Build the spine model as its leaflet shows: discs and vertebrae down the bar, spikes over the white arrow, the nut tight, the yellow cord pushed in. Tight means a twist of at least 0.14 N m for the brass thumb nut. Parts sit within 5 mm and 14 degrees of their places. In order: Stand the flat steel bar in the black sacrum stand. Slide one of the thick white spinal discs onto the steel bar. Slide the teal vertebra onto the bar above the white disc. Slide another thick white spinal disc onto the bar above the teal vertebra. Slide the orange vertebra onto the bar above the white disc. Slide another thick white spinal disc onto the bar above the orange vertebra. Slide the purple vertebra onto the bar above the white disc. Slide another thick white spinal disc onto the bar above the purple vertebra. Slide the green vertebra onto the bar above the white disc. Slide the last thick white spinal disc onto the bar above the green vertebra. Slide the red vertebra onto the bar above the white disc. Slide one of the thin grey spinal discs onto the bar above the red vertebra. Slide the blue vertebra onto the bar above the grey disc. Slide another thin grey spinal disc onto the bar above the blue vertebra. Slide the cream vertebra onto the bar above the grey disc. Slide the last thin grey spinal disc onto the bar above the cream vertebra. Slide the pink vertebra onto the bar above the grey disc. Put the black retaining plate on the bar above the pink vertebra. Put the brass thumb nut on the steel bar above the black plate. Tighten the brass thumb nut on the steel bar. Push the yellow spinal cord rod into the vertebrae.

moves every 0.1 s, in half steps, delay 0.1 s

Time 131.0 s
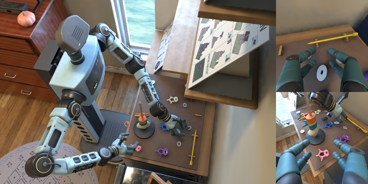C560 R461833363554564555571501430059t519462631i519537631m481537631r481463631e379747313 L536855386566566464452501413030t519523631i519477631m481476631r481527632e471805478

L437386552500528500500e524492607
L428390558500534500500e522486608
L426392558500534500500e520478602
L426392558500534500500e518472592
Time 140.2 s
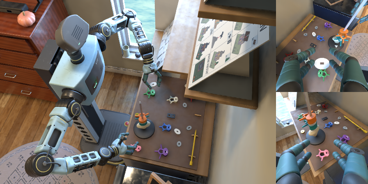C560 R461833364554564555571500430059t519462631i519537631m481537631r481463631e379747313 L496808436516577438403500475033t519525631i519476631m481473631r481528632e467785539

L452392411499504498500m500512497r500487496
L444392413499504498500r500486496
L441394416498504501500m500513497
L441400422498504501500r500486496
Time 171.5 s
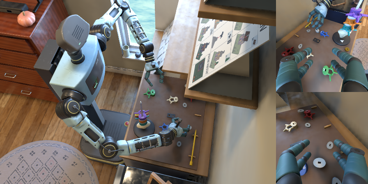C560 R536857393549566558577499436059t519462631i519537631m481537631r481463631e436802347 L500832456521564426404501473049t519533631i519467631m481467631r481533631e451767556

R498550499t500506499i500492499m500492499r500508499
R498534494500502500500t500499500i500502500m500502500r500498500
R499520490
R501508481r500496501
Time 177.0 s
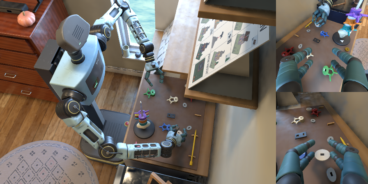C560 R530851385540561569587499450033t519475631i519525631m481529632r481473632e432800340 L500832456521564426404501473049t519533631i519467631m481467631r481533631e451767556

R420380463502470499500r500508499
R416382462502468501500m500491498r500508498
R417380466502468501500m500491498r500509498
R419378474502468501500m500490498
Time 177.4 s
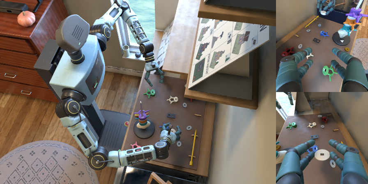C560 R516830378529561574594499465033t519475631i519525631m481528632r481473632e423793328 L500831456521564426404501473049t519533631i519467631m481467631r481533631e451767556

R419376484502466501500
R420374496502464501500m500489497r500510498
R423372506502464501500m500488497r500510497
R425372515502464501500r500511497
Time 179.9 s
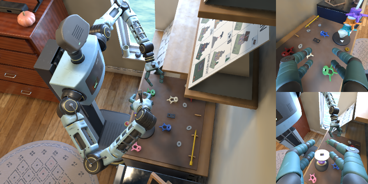C560 R479772398486561578598499518034t519475631i519525631m481527631r481473631e429778323 L500832456521564426404501473049t519533631i519467631m481467631r481533631e451767556

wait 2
Rm500478494r500522493
Rm500478493
R496502501m500477493r500523493
R496504499
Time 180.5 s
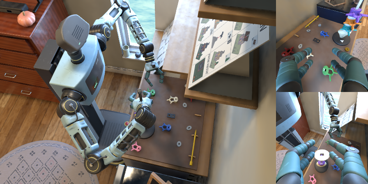C560 R479772399486561578598499518034t519475631i519525631m481527631r481473631e429778323 L500832456521564426404501473049t519533631i519467631m481467631r481533631e451767556

R496506499r500524493
R498506499m500476493r500524492
R498506501r500525492
R498504501m500476492
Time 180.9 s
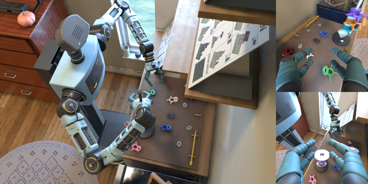C560 R479774399486560578598499518034t519475631i519525631m481527631r481473631e429778322 L500831456521564426404501473049t519533631i519467631m481467631r481533631e451767556

R498504501m500475492
R498504499r500526492
R498504499
R498504499m500474491r500526491
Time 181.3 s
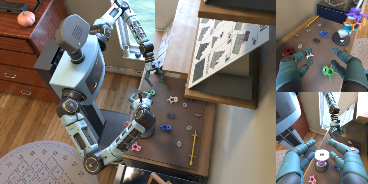C560 R479775399486560578598499518034t519475631i519525631m481527632r481473631e429779322 L500832456521564426404501473049t519533631i519467631m481467631r481533631e451767556

R498506501r500527491
R498508501
R498512501m500473491
R498512499r500528490
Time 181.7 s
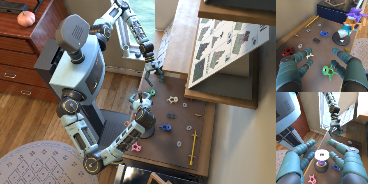C560 R479776399486561578598499518034t519475631i519525631m481527632r481473631e428779322 L500832456521564426404501473049t519533631i519467631m481467631r481533631e451767556

R496512499m500473490
R496512499m500472490
R498512501
R498510501r500529490
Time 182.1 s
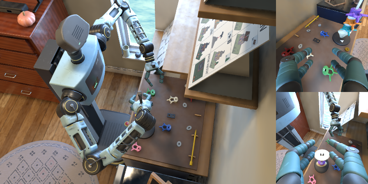C560 R479778399486560578598499518034t519475631i519525631m481527631r481473631e427780322 L500831456521564426404501473049t519533631i519467631m481467631r481533631e451767556

R498510501m500471489r500529489
hold
R498504499r500530489
Rm500470489
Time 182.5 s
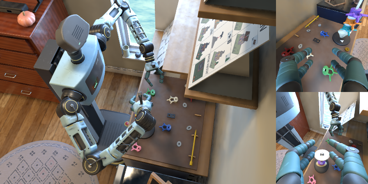C560 R479780399486560578598499518034t519475631i519525631m481527631r481473631e427781322 L500831456521564426404501473049t519533631i519467631m481467631r481533631e451767556

Rr500530488
Rm500470488r500531488
Rm500469488
hold
R496506501
R496520501m500469487r500532487
R496540501m500468487
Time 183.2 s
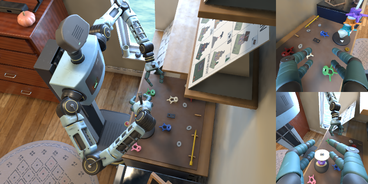C560 R479781399486560578598499518034t519475631i519525631m481527631r481473631e426781322 L500832456521564426404501473049t519533631i519467631m481467631r481533631e451767556

R496560499502500501500
R496578499r500533487
R496588499
R496598499502500499500m500467486r500533486e471524499
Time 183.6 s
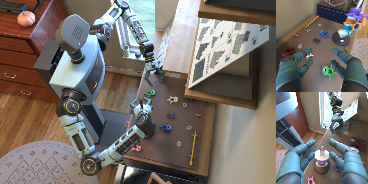C560 R479794399485559579598500518034t519475631i519525631m481527631r481473631e422786322 L500831456521564426404501473049t519533631i519467631m481467631r481533631e451767556

R496608499
R496606499r500534486
R496590499m500466486
R496564501r500534485
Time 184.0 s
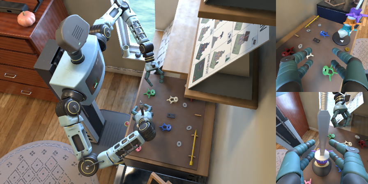C560 R478812399485558580598499519034t519475631i519525631m481527631r481473631e417790323 L500831456521564426404501473049t519533631i519467631m481467631r481533631e451767556

R498540501m500466485
R498520501r500535485
Rm500465485
hold
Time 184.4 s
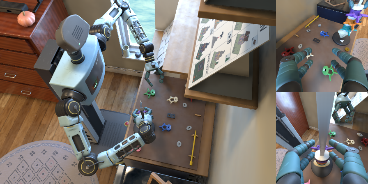C560 R478818399485559580598499518034t519475631i519525631m481527631r481473631e417792324 L500831456521564426404501473049t519533631i519467631m481467631r481533631e451767556

Rm500465484r500536484
hold
Rm500464484
L498500499
Rr500537483 L492506492501502502500
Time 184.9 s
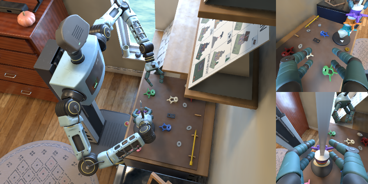C560 R478818399486559580598499518034t519475631i519525631m481527631r481473631e417792324 L500832456521564426404501473049t519533631i519467631m481467631r481533631e451767556

Rm500464483 L481516482503504503500
Rm500463483 L470528471503504505500
L458540459505504505500e504560483
L451546449505502505500e494582477
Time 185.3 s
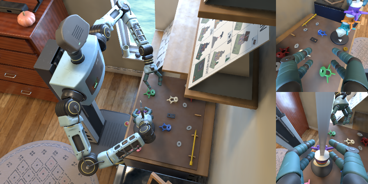C560 R478818399486559580598499518034t519475631i519525631m481527631r481473631e417792324 L496836451518566427403499475049t519533631i519467631m481467631r481533631e452773554

L452550442505498505500e488596468
Rm500462483r500538483 L458550441505488503500e475606459
Rm500462482r500538482 L468546442506476500500e460612450
L484538448506460498500e440614443
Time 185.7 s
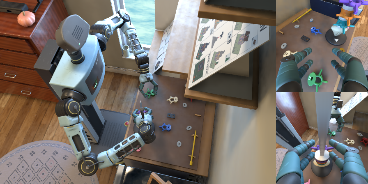C560 R478818399486559580598499518034t519475631i519525631m481527631r481473631e417792324 L488846441520569430405497470049t519533631i519467631m481467631r481533631e448791548

L500528461503444497500e423608435
Rr500539482 L516518481499430498500e406598432
L528512505499418496500e394586426
R498500501m500461482 L533506531499410496500e385570424
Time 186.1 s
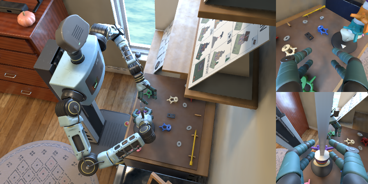C560 R478818399486559580598499518034t519475631i519525631m481527631r481473631e417792324 L491850436545569443423498437050t519533631i519467631m481467631r481533631e433809536

L531502554499406496500e385552423
L525500572498408494500e388536426
L515500583500414494500e399524431
L507500583502424493500
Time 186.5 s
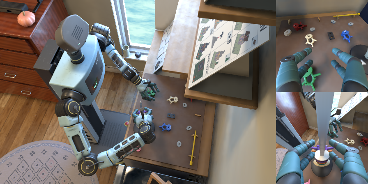C560 R478818399486559580598499518034t519475631i519525631m481527631r481473631e417792324 L497850448569567474467498406050t519533631i519467631m481467631r481533631e414816524

L498498573503438495500
L496498555503454495500
L496498534503472497500
L498498515
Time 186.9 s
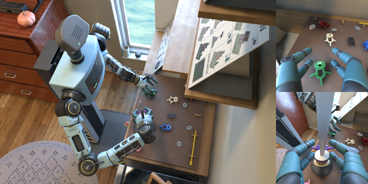C560 R478818399486559580598499518034t519475631i519525631m481527631r481473631e417792324 L497850459575566497497499400050t519533631i519467631m481467631r481533631e404817517

hold
hold
L498524501t500502500i500498500m500497500r500502500
L498548501499502498500
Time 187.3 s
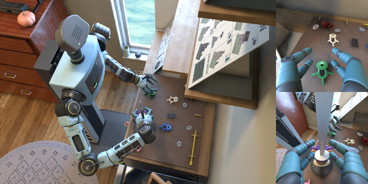C560 R478818399486559580598499518034t519475631i519525631m481527631r481473631e417792324 L497851459575566499499500400050t519533631i519467631m481467631r481533631e404817516

L498566501
L498568501e504500499
L498556501r500501500
L498538501
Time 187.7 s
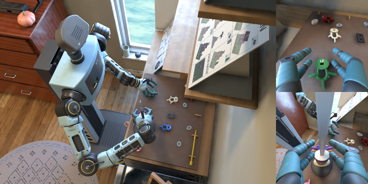C560 R478818399486559580598499518034t519475631i519525631m481527631r481473631e417792324 L497862459576565499498500400053t519535631i519465631m481465631r481535631e404817516

L498520501
hold
hold
hold
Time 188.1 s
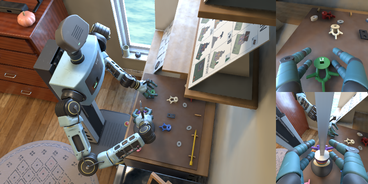C560 R478818399486559580598499518034t519475631i519525631m481527631r481473631e417792324 L497865459576565499498500400053t519535631i519465631m481465631r481535631e404817516

Rt500494500i500506500m500466485r500534485 Lt500494500i500506500m500506500r500494500
Rt500488500i500512500m500473488r500527488 Lt500499500i500502500m500502500r500498500
Rm500474489r500526489 Lt500495499i500508499m500508499r500492499
Rm500476490r500524490 Lt500495500i500505500m500505500r500495500
Rm500478491r500522491 Lm500505500r500495500
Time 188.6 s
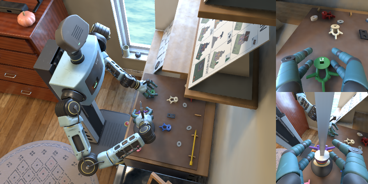C560 R478818399486559580598499518055t519464631i519535631m481527631r481473631e417792324 L497865459576565499498500400042t519530631i519471630m481470631r481529631e404817516

Rm500480492r500520492 Lt500495500i500504501m500505500r500496500
Rm500481493r500519493 Lt500496500i500504501m500501500r500501500
Ri500501500m500483494r500517494 Lt500498499i500503499m500505499r500496499
Rm500485495r500515495 Lt500496499i500507498m500510498r500490498
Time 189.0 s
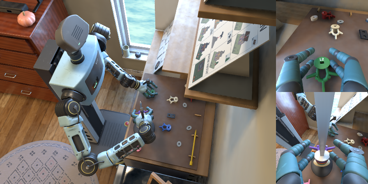C560 R478818399486559580598499518057t519463631i519537631m481527630r481473630e417792324 L497865459576565499498500400033t519525631i519475631m481472631r481529631e404817516

Rm500487496r500514496 Lt500493498i500511497m500514496r500485497
Rm500489497r500512497 Lr500486497
Rm500490498r500510498 Lt500496499i500506498
Rm500492498r500508498
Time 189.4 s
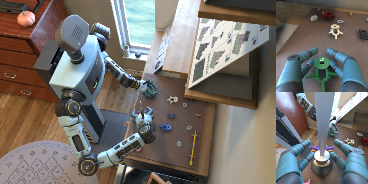C560 R478818399486559580598499518057t519463631i519537631m481528630r481473630e417792324 L497865459576565499498500400017t519518629i519485628m481473631r481527631e404817516

Rm500494499r500506499 Lt500505502i500492503m500504500r500496500
Rm500495499r500505499 Lm500505500r500495500
Rm500497500r500503500 Lr500494500
Rm500499500r500501500 Li500496501m500507500r500493500
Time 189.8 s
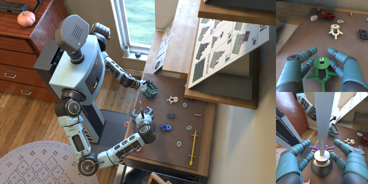C560 R478818399486559580598499518057t519463631i519537631m481528630r481472630e417792324 L497865459576565499498500400028t519523631i519478631m481472632r481528632e404817516

Rm500501500r500500501 Lm500508499r500492499
Rm500502501r500498501 Lr500491499
Rm500503501r500497501 Lm500509499
Rm500505501r500496500 Lm500510498r500490498
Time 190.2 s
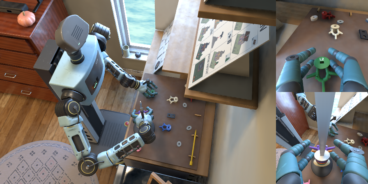C560 R478818399486559580598499518057t519463631i519537631m481530631r481470631e417792324 L497865459576565499498500400030t519523631i519477631m481472632r481527632e404817516

Rm500506501r500494500 Lm500511498
Rm500506500r500494500 Lr500489498
Lm500512497r500488497
Lm500513497
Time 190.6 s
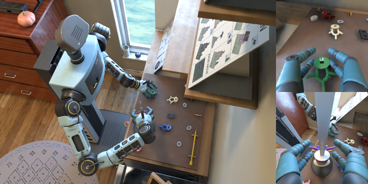C560 R478818399486559580598499518057t519463631i519537631m481537631r481464631e417792324 L497865459576565499498500400030t519523631i519477631m481473632r481527632e404817516

Lr500487497
R498498499r500499500 L499496502m500514497r500486497
R501488481 L499476502m500515496r500486496
R504476460 L500450500500502500500r500485496
R506466434498506501500 L500422494500506500500m500516495e507498513
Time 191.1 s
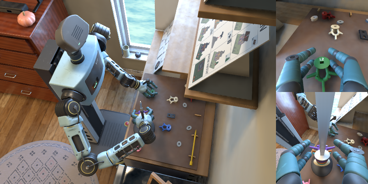C560 R479817397486559580598499518057t519463631i519537631m481537631r481463631e416791323 L497863459576565498498500400030t519523631i519477631m481473632r481527632e403817516

R498464422498514501500 L503408487500516500500r500484496e518498522
R478490440498532501500 L505418472500534500500m500517495r500483495e537496538
R455520470496548501500 L508438459500552500500e557490553
R441542495496560501500 L508452450500564500500m500518495r500482495e574486563
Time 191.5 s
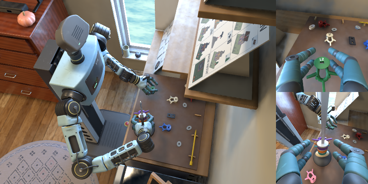C560 R478813385496560580600499505058t519463631i519537631m481537631r481463631e404784316 L497848456574566488485500401030t519523631i519477631m481473632r481527632e409816522

R435548503494564502500 L509458448499568498500m500519494e589480566
R439550504496566501500 L509458448499570498500r500481494e601474563
R447552501497566503500 L509458448500570500500m500520494e608466557
R455562495497564503500 L509456446498570501500r500480494e612460549
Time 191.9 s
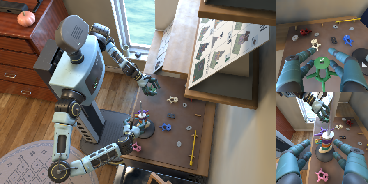C560 R468822384526562574594500466058t519463631i519537631m481537631r481463631e386764311 L499841445564565460446501416030t519523631i519476631m481473632r481527632e425812533

R462574487496558501500 L505452447498570501500m500521493r500480493e613454539
R476588479498546501500 L501444450498568501500r500479493e611450529
R493594475498534501500 L495436450499568502500m500522493
R506586474498524501500 L488422447499562502500r500478493
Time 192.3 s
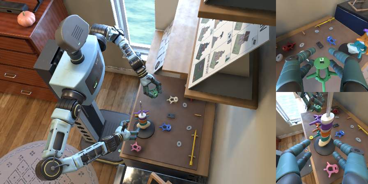C560 R463836382548564560578500437058t519463631i519537631m481537631r481463631e384761311 L499832435542566437417501445030t519523631i519476631m481474631r481527632e445805538

R509564477498516501500 L481406443498552501500r500477492
R505536486 L470388442498538501500m500523492
L462374442498528501500r500476492
L455368446498520501500m500524492
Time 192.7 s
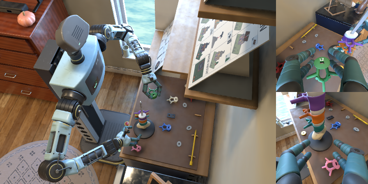C560 R465846378553564555572500430058t519463631i519537631m481537631r481463631e384768312 L495815425522566428404500471030t519523631i519476631m481474631r481527632e459802531

L451366449498516501500r500475491
R500500500 L448364452500514500500m500525491
L447366454500514500500r500474491
L450372457500514500500m500526491
